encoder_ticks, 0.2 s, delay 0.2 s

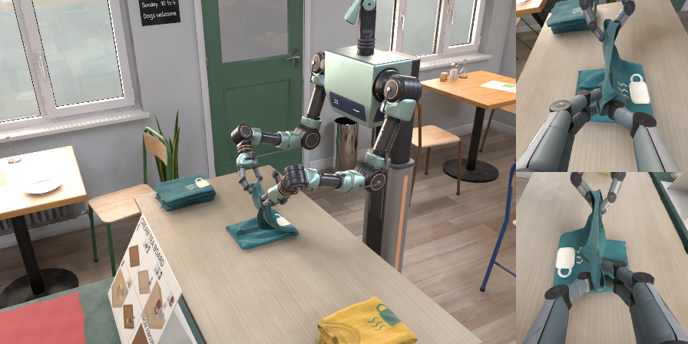R joints 12 -1 97 41 -96 6, 510 -74 157, 14 67 -73, 98 -2 18, 0, tips 0 -11 147, 12 6 147, -12 5 147. L joints 14 -2 95 41 -97 5, 513 71 158, 12 -67 -73, -98 2 -17, 0, tips 0 6 146, 12 -6 147, -12 -6 148. Torso joints 794. Base. Camera 1190 1457 1035, -38 -82 -43, -90 43 -4
2184,2032,3152,2510,957,2122,0,0,-11,147,12,6,147,-12,5,147,2203,2028,3130,2511,942,2102,0,0,6,146,12,-6,147,-12,-6,148,794,0,0,2048

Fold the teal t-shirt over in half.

2193,2032,3132,2511,963,2118,0,0,18,131,12,-15,136,-12,-16,136,2211,2030,3109,2513,950,2097,0,0,-19,131,12,14,137,-12,16,135,794,0,0,2048
